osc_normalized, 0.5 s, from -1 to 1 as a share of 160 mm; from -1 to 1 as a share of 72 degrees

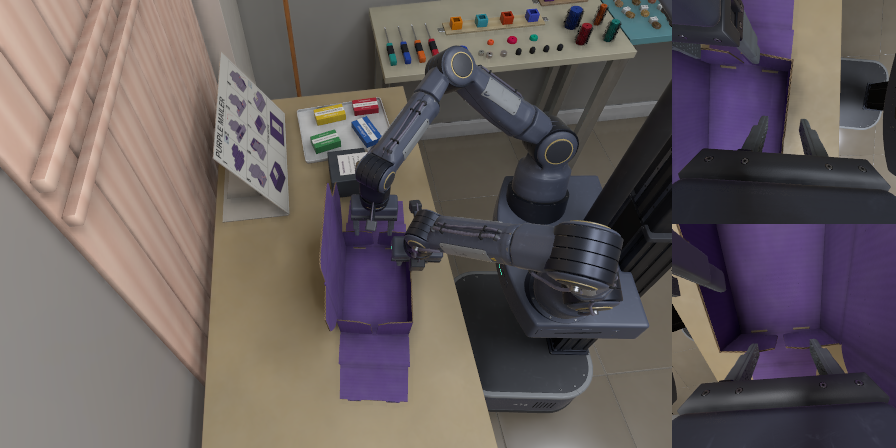R 512 4 886, 1 0 -100, 100 0 1, 73. L 422 98 891, 6 -26 -96, -100 -1 -6, 44. Base. Camera 525 707 1928, 7 -57 -82, -100 -4 -5

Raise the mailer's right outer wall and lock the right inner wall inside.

[-0.042, 0.003, -0.007, 0.000, 0.000, 0.000, -0.32, 0.125, 0.355, 0.098, 0.038, 0.009, 0.433, 0.19, 0.000, 0.000, 0.000]
